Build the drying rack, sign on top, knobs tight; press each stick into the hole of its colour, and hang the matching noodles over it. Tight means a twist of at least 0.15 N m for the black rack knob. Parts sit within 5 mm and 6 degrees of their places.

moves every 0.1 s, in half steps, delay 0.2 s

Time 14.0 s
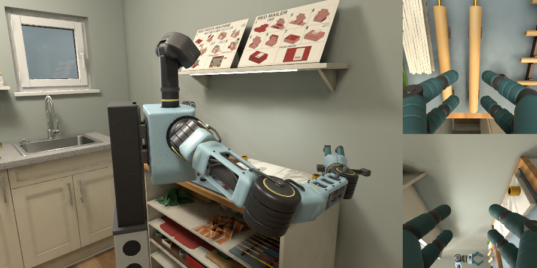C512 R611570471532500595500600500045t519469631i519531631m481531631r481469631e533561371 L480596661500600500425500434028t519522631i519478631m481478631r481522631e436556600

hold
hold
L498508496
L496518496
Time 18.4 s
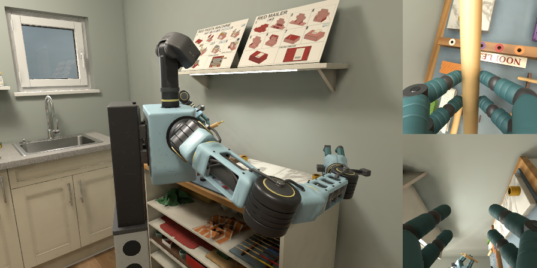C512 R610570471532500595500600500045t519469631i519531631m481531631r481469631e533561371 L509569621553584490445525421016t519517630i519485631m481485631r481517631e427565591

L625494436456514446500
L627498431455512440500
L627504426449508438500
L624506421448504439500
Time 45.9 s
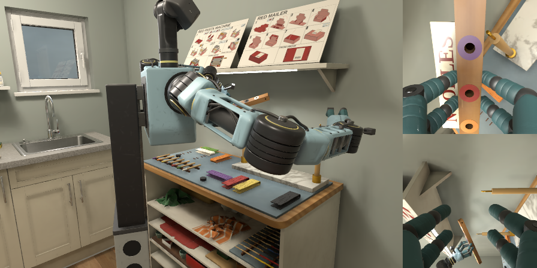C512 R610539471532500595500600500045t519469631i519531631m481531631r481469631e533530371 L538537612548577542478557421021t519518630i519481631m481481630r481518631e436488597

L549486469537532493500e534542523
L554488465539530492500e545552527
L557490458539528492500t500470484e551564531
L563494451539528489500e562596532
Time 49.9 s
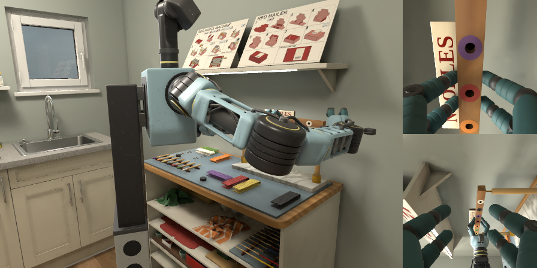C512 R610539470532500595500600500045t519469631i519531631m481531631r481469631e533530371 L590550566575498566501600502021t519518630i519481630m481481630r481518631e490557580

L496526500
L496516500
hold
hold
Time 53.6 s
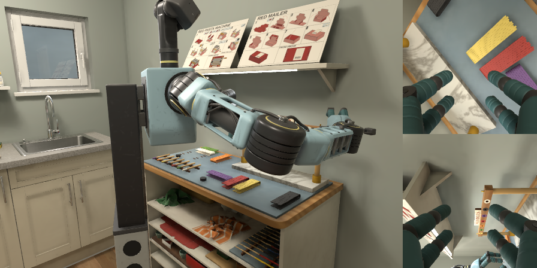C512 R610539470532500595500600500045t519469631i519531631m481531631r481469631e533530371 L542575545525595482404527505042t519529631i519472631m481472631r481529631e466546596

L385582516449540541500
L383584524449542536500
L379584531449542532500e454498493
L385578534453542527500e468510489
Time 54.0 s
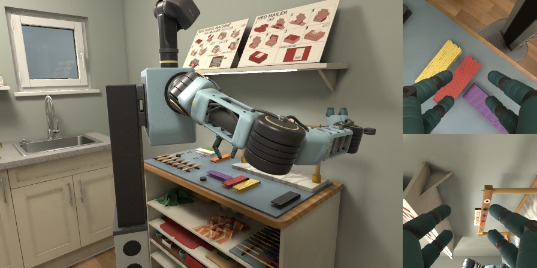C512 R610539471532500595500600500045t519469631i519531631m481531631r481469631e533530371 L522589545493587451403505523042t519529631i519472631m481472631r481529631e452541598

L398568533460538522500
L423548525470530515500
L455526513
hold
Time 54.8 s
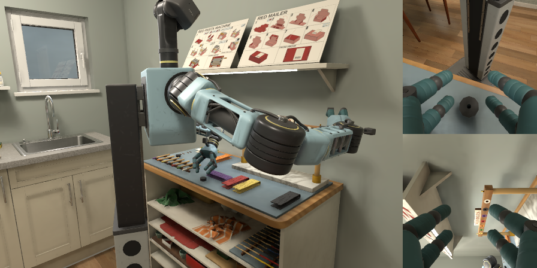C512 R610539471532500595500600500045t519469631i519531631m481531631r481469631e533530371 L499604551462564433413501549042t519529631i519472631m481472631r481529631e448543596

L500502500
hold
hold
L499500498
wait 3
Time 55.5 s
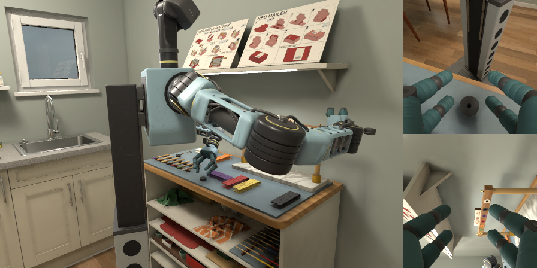C512 R610539471532500595500600500045t519469631i519531631m481531631r481469631e533530371 L499605551462564433413501549042t519529631i519472631m481472631r481529631e448543596

L497508499
L498518501
L498528501501498502500
L498532501
L498532501
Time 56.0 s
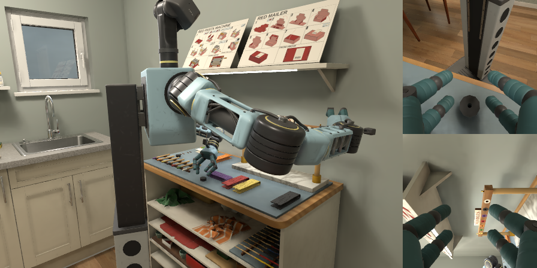C512 R610539471532500595500600500045t519469631i519531631m481531631r481469631e533530371 L499607552462564433413500549042t519529631i519472631m481472631r481529631e448545595

L499528498500498500500t500495500i500505500m500505500r500494500
L497518499t500497500r500495500
Lt500486497i500521494m500521494r500478494
Lt500496500i500504500m500504500r500495500
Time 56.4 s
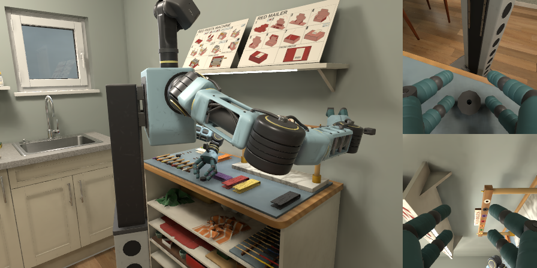C512 R610539471532500595500600500045t519469631i519531631m481531631r481469631e533530371 L499612551463564432412500548036t519526631i519474631m481474631r481526631e449548594

Lt500497501i500503501m500500501r500500501
Lt500499500i500502500m500505499r500494499
Lt500486495i500521491m500524491r500475490
Lt500476489i500535480m500538480r500462479
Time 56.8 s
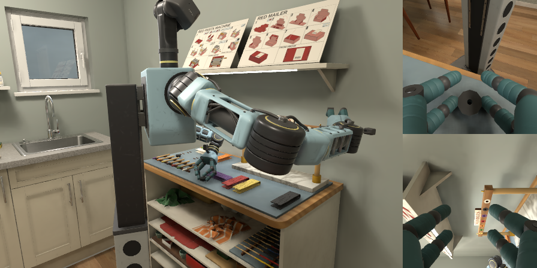C512 R610539471532500595500600500045t519469631i519531631m481531631r481469631e533530371 L499612552463564432412500548023t519521631i519482630m481478631r481522631e449548594

Lt500481491i500528483m500535481r500465480
Lt500510505i500484507m500501501r500500501
L500496500t500511505i500481508m500501501
L500482500m500502501
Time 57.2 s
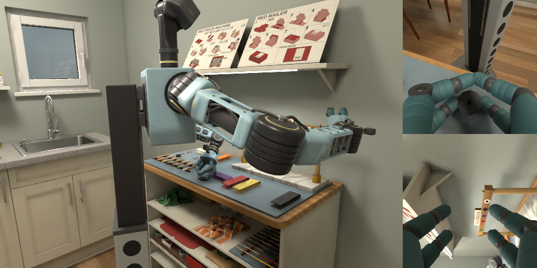C512 R610539471532500595500600500045t519469631i519531631m481531631r481469631e533530371 L499612552463564433412500548000t519510627i519498624m481480631r481519630e449548594

L502466499502498499500r500498500
L513450496507492501500i500496501m500504500r500497500
L534442492513484503500t500499500i500499500m500504499r500496499
L566438485521468505500t500499500m500505499
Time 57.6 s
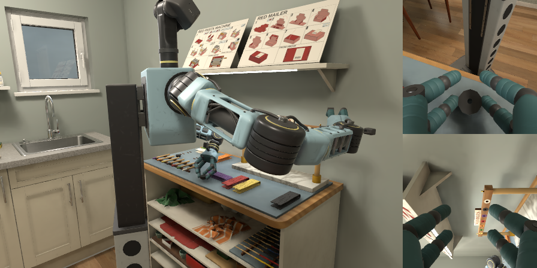C512 R610539471532500595500600500045t519469631i519531631m481531631r481469631e533530371 L500608551464565433412499547023t519520631i519481631m481479632r481522632e448545595

L593438481526454507500r500495499
L613438476530442507500m500505498
L620438472529436506500r500494498
L624436470527432505500m500506498
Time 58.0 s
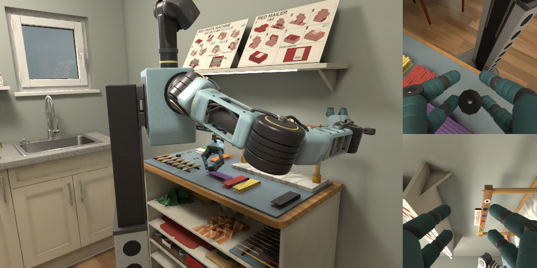C512 R610539471532500595500600500045t519469631i519531631m481531631r481469631e533530371 L515597549477573436403490524022t519519631i519481631m481479632r481522632e453545596

L625434468523430502500r500493498
L624432466521428501500
L624432466517426498500m500507498r500493498
L623430464513426496500
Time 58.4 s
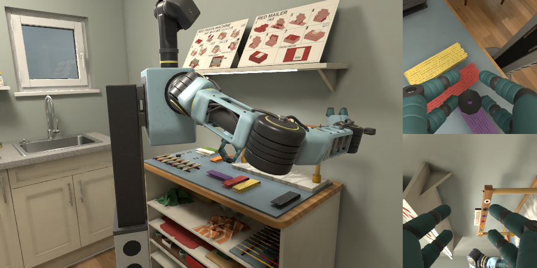C512 R610539471532500595500600500045t519469631i519531631m481531631r481469631e533530371 L537586544499583444403486481022t519519631i519481631m481479632r481521632e464549594

L623430464510426493500r500492498
L620428463509426491500m500508497
L616428465506424490500
L614426464505424487500r500491497
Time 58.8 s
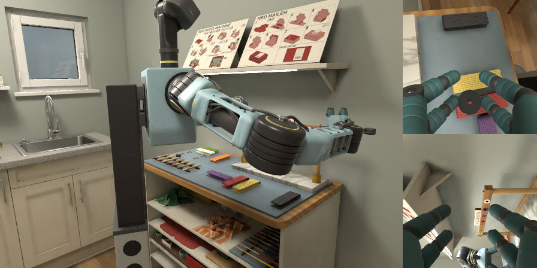C512 R610539471532500595500600500045t519469631i519531631m481531631r481469631e533530371 L560574538523586456420491440022t519519631i519481631m481479632r481521632e480552589

R495500503t500501500i500499500m500499500r500501500 L611426463503426483500m500509497
R479512526499498503500 L609428464502426481500
R464526553499496507500 L605430464501426479500r500491497
R447540586499496512500 L601432466500428478500r500490497
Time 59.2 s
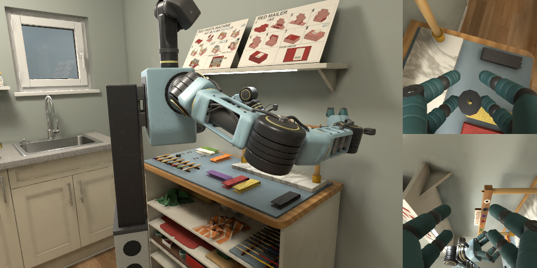C512 R610540472532500595499600500044t519470631i519531631m481531631r481469631e533531371 L580562532546585474454497411022t519519631i519481631m481479631r481521631e497552581

R439548611497498513500 L598434467501428475500m500510497
R438548627497502513500 L592436470500428473500
R444544635499506512500 L589438472500428473500m500511497
R451540640500510509500 L585440474503430474500r500489497
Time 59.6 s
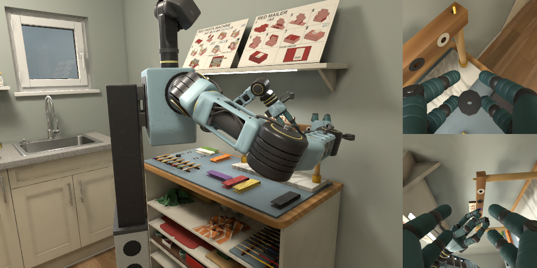C512 R600548489530503595492600499044t519470631i519530631m481530631r481470631e536536377 L599550527563578498496501400022t519519631i519481631m481479631r481520631e512548568

R458534646501514506500 L581446474506432475500
R464526649501520502500 L571458481507440479500m500512497
R469520654500526500500e523570633 L560474490507452483500
R474512655499532494500e508574652 L544490503505470488500r500488497
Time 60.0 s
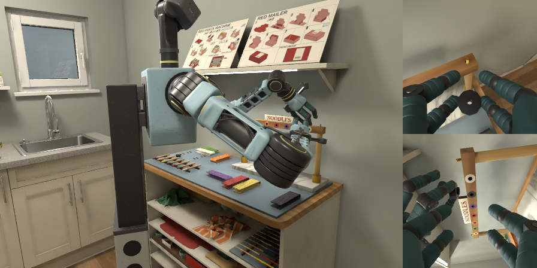C512 R593554514537504593488599501044t519470631i519530631m481530631r481470631e543546392 L614541524568568526536500407022t519519631i519481631m481479631r481520631e524539552

R477508656497538490500 L528504511504484494500m500512497
R483502651496544487500 L512508512
R489498641495544485500 Lm500513496r500487496
R499496616496536487500
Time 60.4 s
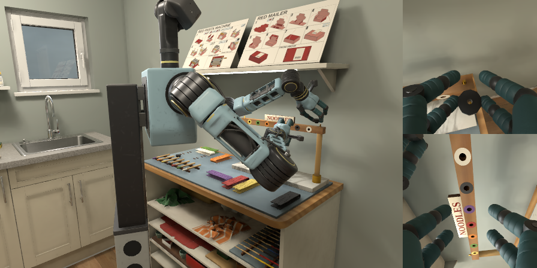C512 R591556540556502583493600502044t519470631i519530631m481530631r481470631e542558420 L621540525566565538549500413022t519519631i519481631m481479632r481520632e527534545

R510494589495526489500t500505500i500495500m500495500r500505500
R517496556496516493500 Lm500514496
R519498533t500505500i500495500m500495500r500505500 Lr500486495
R514500515t500506500i500495500m500495500r500505500
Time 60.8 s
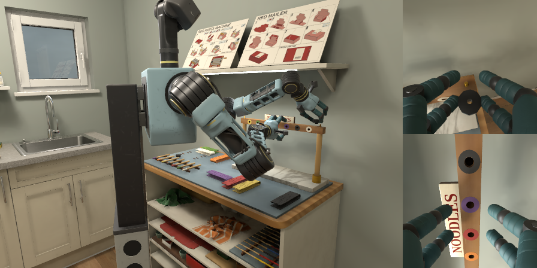C512 R592556558569500572500600500038t519473631i519528631m481528631r481473631e537560443 L621540525567564538549500413022t519519631i519481631m481480632r481520632e527534545

Rt500506500i500494500m500494500r500506500 Lm500514495
Rt500506500
Rt500506500i500495500m500495500r500505500 Lm500515495r500486495
Rt500501500i500499500m500499500r500505500
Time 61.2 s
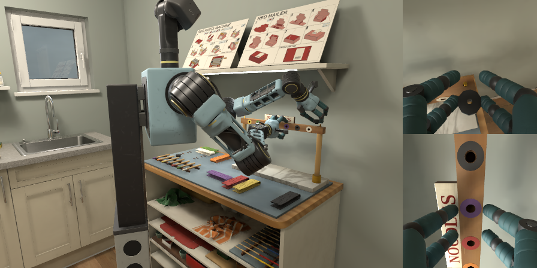C512 R594556560570499571501600500026t519480631i519522631m481522631r481478631e537559446 L621540525567564538549500413022t519519631i519481631m481480632r481520631e526534545

R499498498r500506500 Lm500515494
Rt500508497i500489496m500489496r500510497 Lr500485495
Rt500521491i500469486m500469486r500528487 Lm500516494
R497500499t500531483i500455472m500455472r500542472
R497502499t500533480i500453466m500453466r500545466 Lr500485494
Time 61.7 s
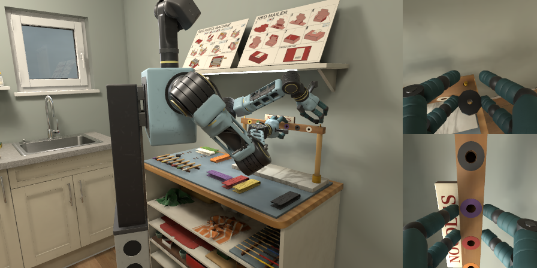C512 R594556560570499571501600500022t519482631i519520631m481520631r481482631e537559446 L621540525567564538549500413022t519519631i519481631m481480631r481520631e526534545

R497506499i500454467m500454467r500544467 Lr500484494
R497508499t500532481i500454467 Lm500516494
R499508498
Lm500517494
hold
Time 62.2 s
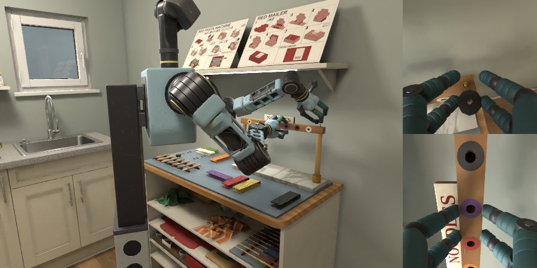C512 R594556560570499571501600500020t519483630i519520631m481519631r481482631e537559447 L621540525567564538549500413022t519519631i519481631m481480631r481520631e526534545

Lr500483494
hold
L501500502
L510500511498500501500m500518493
L521500521496498502500
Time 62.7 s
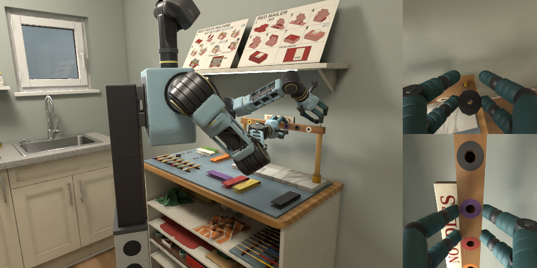C512 R594556560570499571501600500020t519483630i519519631m481519631r481482631e537559447 L621540525567564538549500413022t519519631i519481631m481480631r481520631e527534545

L529500528r500482493
L529502528496500502500
L524502522
L514504515498500501500
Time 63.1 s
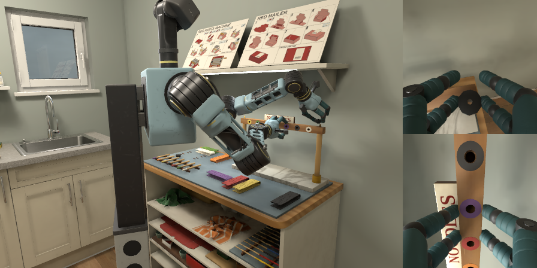C512 R594556560570499571501600500020t519483630i519519631m481519631r481482631e537559447 L625540529566566537549499413022t519519631i519481631m481480631r481520631e527532545

L508502507m500519493
L502500504r500481493
hold
hold
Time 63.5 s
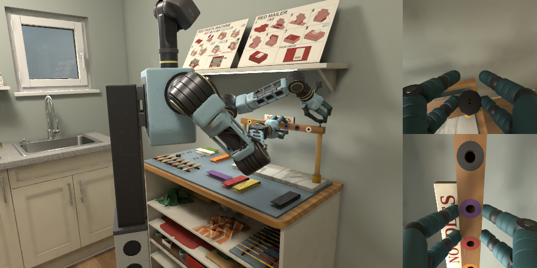C512 R594556560570499571501600500020t519483630i519519631m481519631r481482631e537559447 L627541531565566536549499413022t519519631i519481631m481480631r481520631e528531544

L498500501
hold
L498504501
L498506501m500520492
L498510501r500480492
L500510500
L500508500
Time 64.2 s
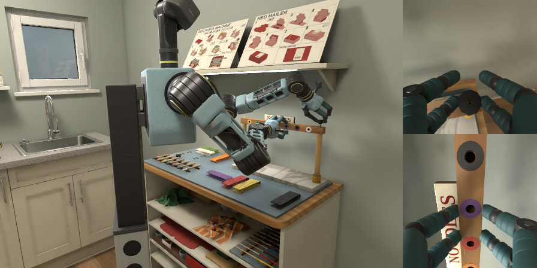C512 R594556560570499571501600500020t519483630i519519631m481519631r481482631e537559447 L627542531565566536549499413022t519519631i519481631m481480631r481520631e528531545

Rt500532482r500544466
L497502499m500521492r500479492
Le501494506
hold
